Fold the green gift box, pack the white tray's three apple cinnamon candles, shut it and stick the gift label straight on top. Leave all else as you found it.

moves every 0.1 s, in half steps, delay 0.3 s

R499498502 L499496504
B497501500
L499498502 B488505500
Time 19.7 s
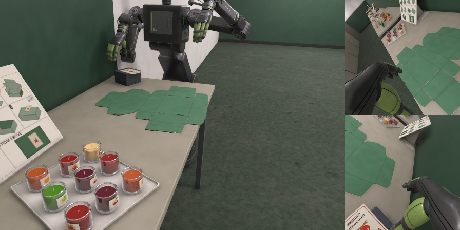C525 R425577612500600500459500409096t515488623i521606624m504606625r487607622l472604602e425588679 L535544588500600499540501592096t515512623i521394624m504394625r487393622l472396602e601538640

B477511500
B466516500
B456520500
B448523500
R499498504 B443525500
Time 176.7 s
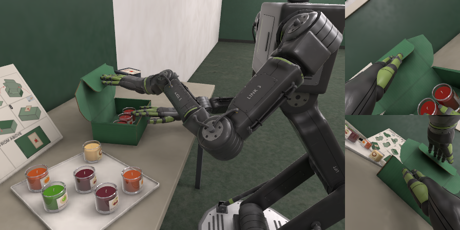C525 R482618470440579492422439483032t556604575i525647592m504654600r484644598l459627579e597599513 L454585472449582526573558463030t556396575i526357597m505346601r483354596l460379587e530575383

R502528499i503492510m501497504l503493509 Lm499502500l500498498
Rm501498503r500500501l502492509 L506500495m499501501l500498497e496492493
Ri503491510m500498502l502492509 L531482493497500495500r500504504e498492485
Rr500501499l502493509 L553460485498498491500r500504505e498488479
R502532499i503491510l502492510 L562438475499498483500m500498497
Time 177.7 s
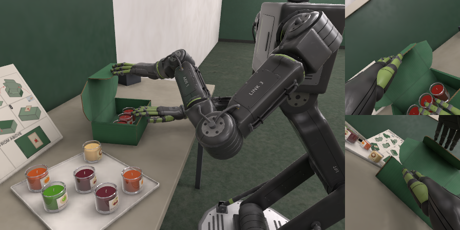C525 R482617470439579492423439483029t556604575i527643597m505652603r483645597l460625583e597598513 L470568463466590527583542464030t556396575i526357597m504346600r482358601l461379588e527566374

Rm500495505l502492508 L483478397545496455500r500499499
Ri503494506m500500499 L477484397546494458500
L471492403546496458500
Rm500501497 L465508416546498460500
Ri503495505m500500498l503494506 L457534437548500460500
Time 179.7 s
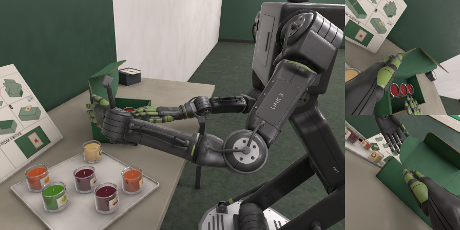C525 R482618470439579492423439483031t556604575i527645595m504653602r483645597l460623584e597598513 L461576440524514596595476480031t555396575i526354595m504346602r482354596l461379588e544576365

Ri502492508 L482496572503494503500i502500500
Ri502492509 L464502562i502499498
Rl503491510 L453510551501502502500i501497496m503504504
Ri503492509 L457512537501502502500i500497496m503505505
L473508521501502502500m502503504
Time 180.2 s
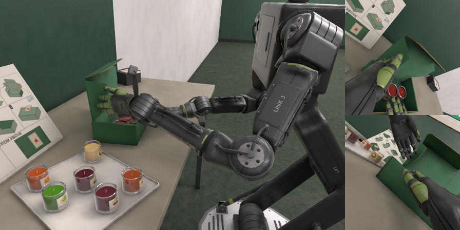C525 R482618470439579492423439483030t556604575i527643597m504653602r483645597l460623584e597599513 L461575457512514598597476492030t555396575i527358599m503343598r482355597l461379588e543578369

Rl503492509 Lm501503503
Ri502492508 Lm501501502
Rl502492508 Li500498497m501499499
Ri502492508l502491509 Li500498498
Rl502492508 Li500497497m500497497
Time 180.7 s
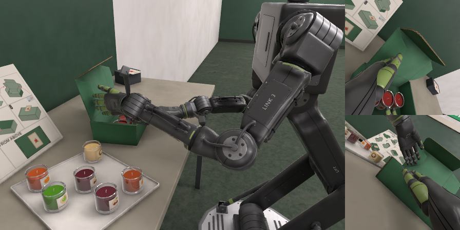C525 R482617470439579492423439483030t556604575i527644597m504653602r483645597l460624584e597599513 L456577462512513598597478491027t555396575i527358599m505351606r482355597l461379588e539579375

R504526499l502491509 L502500494i500498497m500496496
R509496498 L528496477499502498500i500498497m500496495
R506466506497498489500e474498544 L547494454497502495500i500501500m500496496
R496444526489494488500 L548496431497502497500i500501501m500496495
R484436554479490485500i499502498l500501500 L547500420491502502500
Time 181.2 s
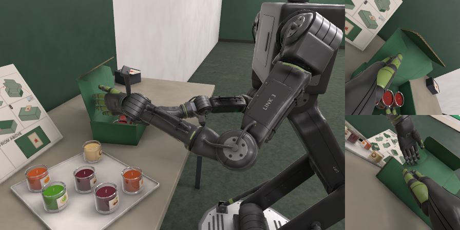C525 R483616470441580492421440483029t556604575i527641599m504653602r483645597l461620588e597599514 L458576461513513598597477491029t555396575i527356596m505349604r482355597l461379587e541579373

R475448582467486479500i498506494l499506495 L561504429480504511500m499500500
R472462600458484475500i498506493l498507492 L571512451468506522500m499500500
R476468599454484471500i499504496 L559526484462508530500
R481470590455488468500l499503496 L541538508460508534500m500500499
R487474578458490466500i500501499 L527540521463508533500m500500499
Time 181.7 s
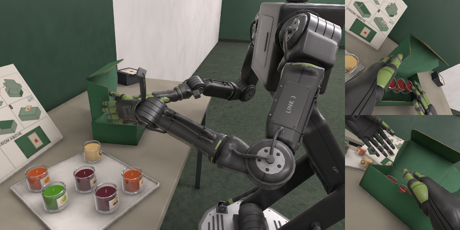C525 R478604484456584468414450487029t556604575i527641599m504653602r483645597l461620589e583592544 L473578443513528595598482492029t555396575i527357597m504347603r482355597l461379587e554573354

R492476569462492467500 L518536522467508532500m500501500
R493476565462494466500e479432563 L513532525467506534500m500501500
R491474564462496466500e489466528 L511530524466504536500m500496495
R491470564460496465500e489488507 L508528528466504538500
R489462564457496462500e481492501 L506528529463502539500
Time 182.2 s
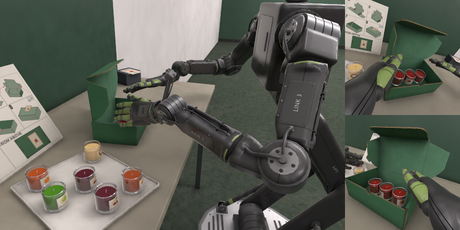C525 R475597504484575436404474494030t556604575i527643597m504653602r483645597l460623585e574570571 L480590446505562579599509487027t555396575i527357597m504352608r482355597l461378587e557574354

R488462555462496467500e477490499 L505526533462500543500
R493478529478498483500e484494497 L506526535460500542500
Re494498498 L509528540460498542500m500501500
L511530547460496542500m500497496
L516532559461496540500
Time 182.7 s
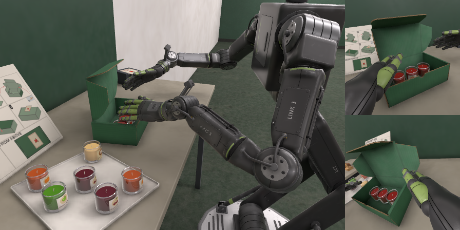C525 R473589518504552415400499495030t556604575i527644597m504653602r483645597l460623585e570568572 L480599454479582553590538477028t555396575i527357597m504350606r482355597l461378587e561584365

R502498499 L520534573466494536500
L521536575475494528500
L515536555484496518500
R495490509494500494500 L508536530493498508500
R481470536477500478500 L502540509e514504517
